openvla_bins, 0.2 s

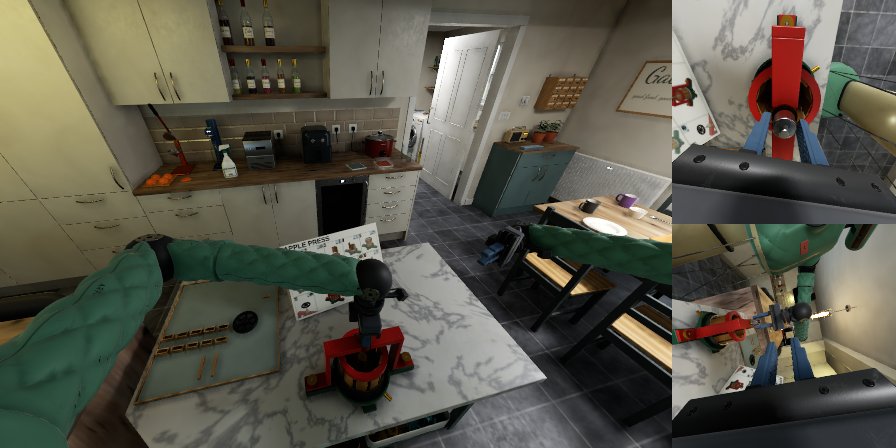R 421 95 651, -87 28 -41, 0 -83 -56, 20. L 76 291 610, 0 83 56, 3 56 -83, 37. Base. Camera 825, 0 -83 -56

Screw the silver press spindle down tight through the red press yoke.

128 128 128 128 128 128 45 128 128 129 127 59 81 85 128 128 128
